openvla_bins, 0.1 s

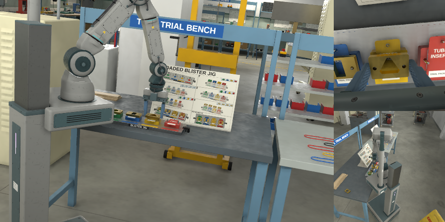R -64 17 1902, -11 96 27, 97 16 -18, 70. Base. Camera 1423, 11 -96 -26

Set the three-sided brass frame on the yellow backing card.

128 130 128 128 128 128 139 128 128 128
